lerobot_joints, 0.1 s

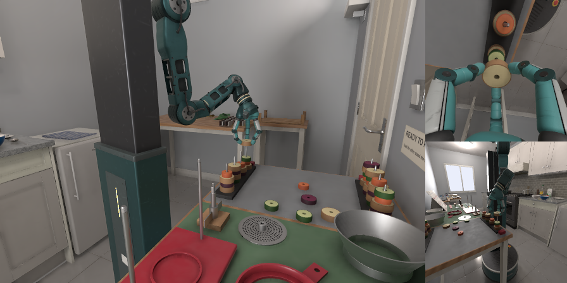R joints 15 -1 121 -40 -104 -118, 340 -142 998, 0 0 -100, 4 100 0, 43, tips 0 -30 152, 26 15 152, -26 15 152. Torso joints 840. Base. Camera -469 -625 1231, 75 62 -25, 64 -77 -2
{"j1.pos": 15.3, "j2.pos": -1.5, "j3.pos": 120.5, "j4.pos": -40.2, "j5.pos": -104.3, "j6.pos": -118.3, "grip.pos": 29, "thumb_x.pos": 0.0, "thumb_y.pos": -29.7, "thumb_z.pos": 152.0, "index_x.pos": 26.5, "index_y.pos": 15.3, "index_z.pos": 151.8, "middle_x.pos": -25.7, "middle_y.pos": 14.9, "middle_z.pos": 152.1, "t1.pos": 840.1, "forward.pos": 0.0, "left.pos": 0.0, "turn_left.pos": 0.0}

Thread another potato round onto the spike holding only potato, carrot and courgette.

{"j1.pos": 15.4, "j2.pos": -2.3, "j3.pos": 118.9, "j4.pos": -39.8, "j5.pos": -102.3, "j6.pos": -116.7, "grip.pos": 19, "thumb_x.pos": 0.0, "thumb_y.pos": -6.1, "thumb_z.pos": 141.6, "index_x.pos": -1.9, "index_y.pos": -0.8, "index_z.pos": 136.6, "middle_x.pos": 2.4, "middle_y.pos": -1.6, "middle_z.pos": 136.7, "t1.pos": 840.1, "forward.pos": 0.0, "left.pos": 0.0, "turn_left.pos": 0.0}
